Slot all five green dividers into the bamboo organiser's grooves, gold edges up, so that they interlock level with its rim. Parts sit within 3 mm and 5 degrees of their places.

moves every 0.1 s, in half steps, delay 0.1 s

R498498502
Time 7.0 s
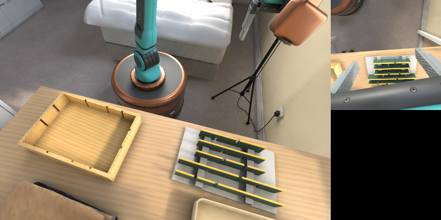C557 R571572357500600500599500488110

E510501
E535503
E564506
E583507
E578507
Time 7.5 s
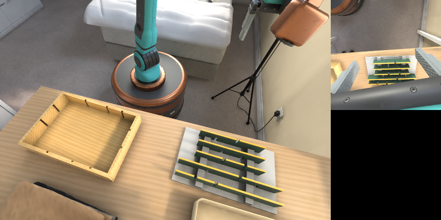C557 R571572357500600500599500488110

E554505
hold
hold
hold
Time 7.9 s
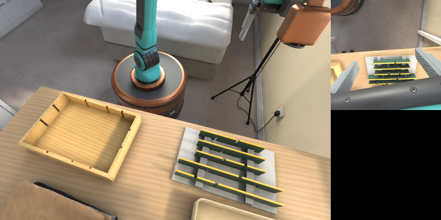C557 R571572357500600500599500488110

hold
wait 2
R493496477500520500460
R490496449500542500460
R484496413500568500460
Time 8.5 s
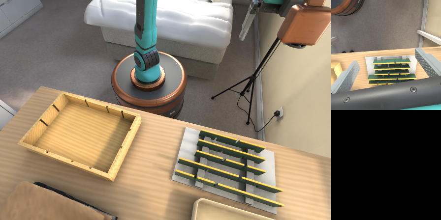C557 R571572356500600500599500484089

R480498390500586500460
R478498375498598501467
R477502369498602501500
R477512365498604501500
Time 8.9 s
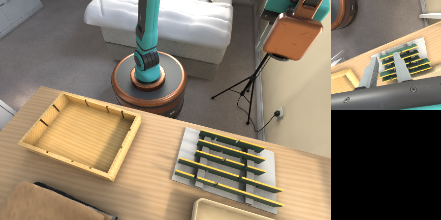C557 R568572339500600500583500444028

R476522366500604500500
R477536369500602500500
R476552373500600500500
R477570378499596502500
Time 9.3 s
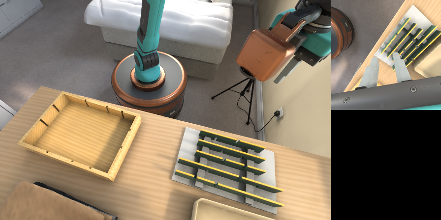C557 R565576319500600501542500409028

R480586385497592501500
R480604394498582500500
R483620407498574500500
R484632424500560500500
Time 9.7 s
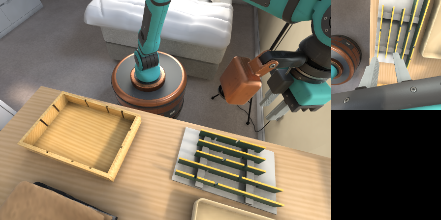C557 R562592299500600500491500400028

R489638441500546500500
R491624463500530500500
R495602479498518500500
R496564493
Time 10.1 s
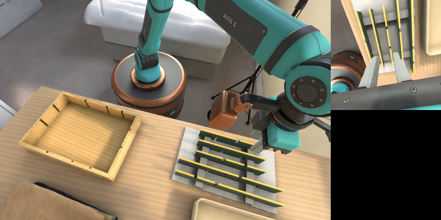C557 R561610292500600501471501404028

R497534499
hold
hold
hold
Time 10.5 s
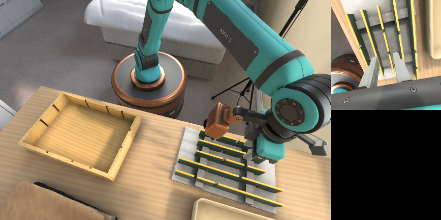C557 R560616291500600500469500405028

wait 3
R497494503
hold
R497492503
hold
hold
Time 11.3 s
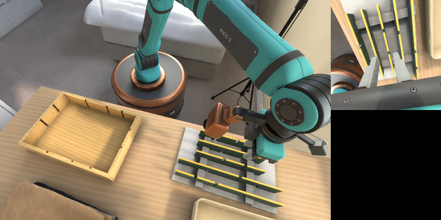C557 R560616291500600500469500405028

hold
hold
R492518502
R489540504
R485558505
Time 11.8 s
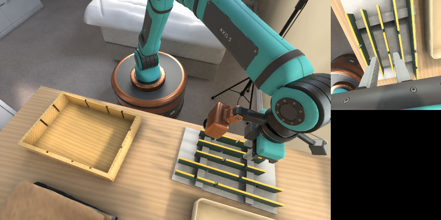C557 R560617291500600500469500405028

R485566505
R485568505
R487570504
R489570504
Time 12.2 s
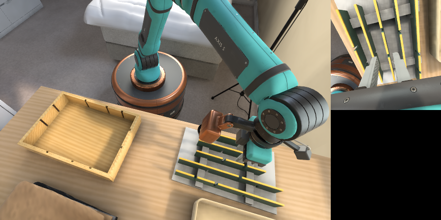C557 R558627292500600500469500405028

R492568502
R495560504
R497552503
R499546503
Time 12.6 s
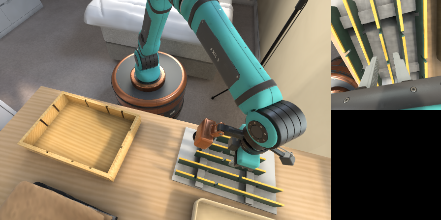C557 R557637292500600500469500405028

R499540503
R499534503
R499524503
R499514503
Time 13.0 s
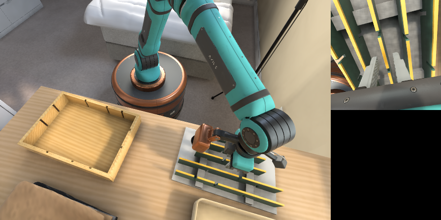C557 R557644292500600500469500405028

hold
hold
R498498501500500500471
hold
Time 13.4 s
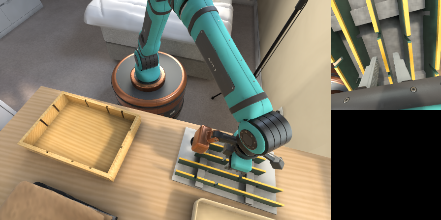C557 R557646292500600500469500405028

hold
hold
hold
hold
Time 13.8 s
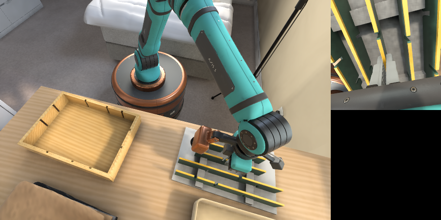C557 R557646292500600500469500405003

R499468503
R497436503500498500500
R485394507499494498500
R466372511500488500500
R421388521500476500500
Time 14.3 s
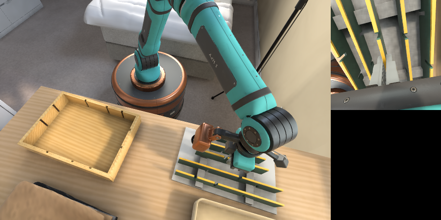C557 R556637292500600500470500404003

R380420530500464500500
R345458538498452501500
R327478542498448500500
R321490546498444502500
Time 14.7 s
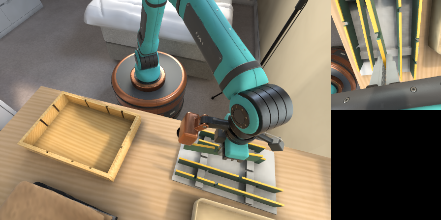C557 R536625297500600499492499400003

R319494546498444502500
R318498545498444502500
R316498545498444502500
R318498546497444504500
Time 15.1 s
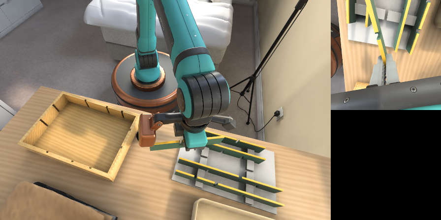C557 R512624302501600499518499402003

R316498546499444504500
R317496546499444504500
R318498546499444504500
R318498545498444504500
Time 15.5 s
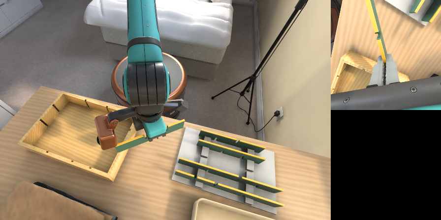C557 R485624309500600498546498411003

R319498545498444503500
R317498544498444503500
R317498543499444504500
R317496545499444504500
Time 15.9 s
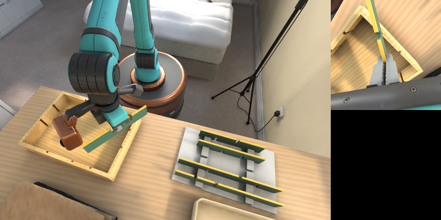C557 R458624315500600497570498428003

R319498546498444504500
R322506545498444504500
R332514543498448504500
R364528533500458504500
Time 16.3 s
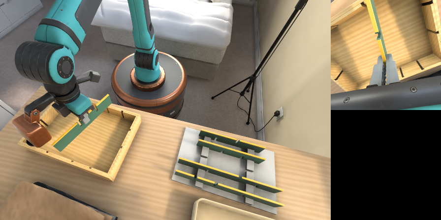C557 R431625322500600496587498452003

R400536524500470504500
R441532515502482504500
hold
hold
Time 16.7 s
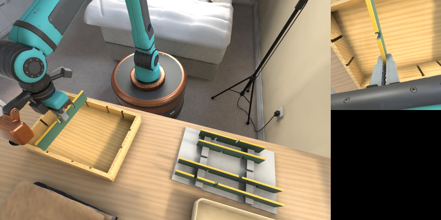C557 R416630325499600496594500466003

hold
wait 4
R503498501
R504498501
hold
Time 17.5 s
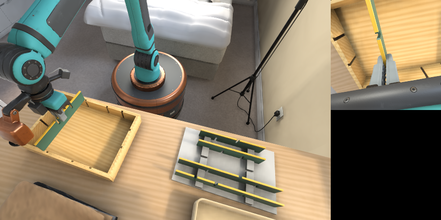C557 R415630326499600496594500467003

hold
hold
hold
R501502502
R501506504
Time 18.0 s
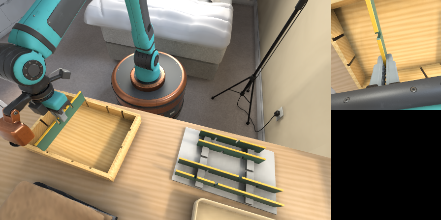C557 R415630326499600496594500467003

R501510504
R501512504
R501512504
R502512506
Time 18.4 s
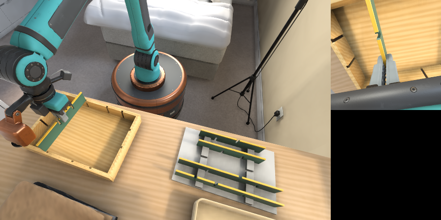C557 R415633326499600496594500467003

R504514505
R503516503
R503522501
R500530500502500499500
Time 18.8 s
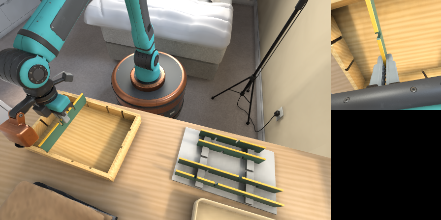C557 R415635326498600496595500467003

R500538500504500499500
R500542500506500498500
R502540499506500498500
R502534499
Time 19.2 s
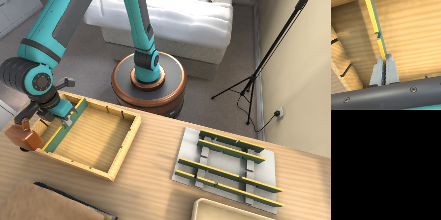C557 R415642326499600499595500467003

R503526501
R501518502
hold
R501504502
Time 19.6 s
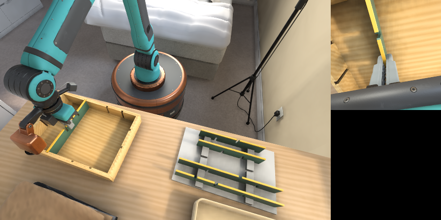C557 R415645326500600500595500467003

hold
hold
R503500501500500500525
hold
hold
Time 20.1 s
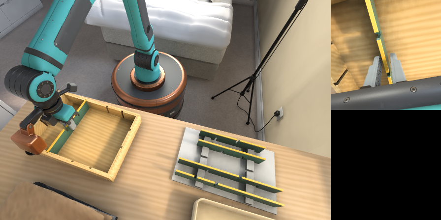C557 R415646326500600500595500467028

R501498502
R501492502
R504462501
R513430495500504500500
R552414480500516500500
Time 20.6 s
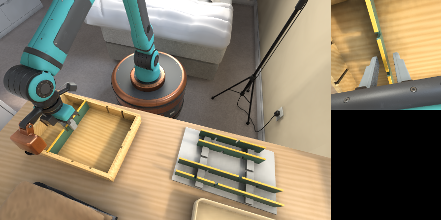C557 R416642326500600500594500467028

R598420464500532500500
R638444447500544500500
R660468438500552500500
R672486433500556500500
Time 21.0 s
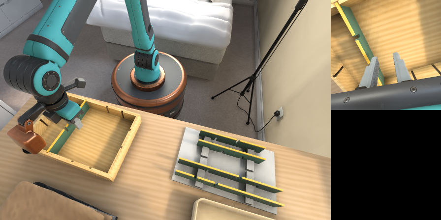C557 R432632319500600500587500450028

R676494433499558498500
R677496433499558498500
R678498434499558498500
R678498432499556499500
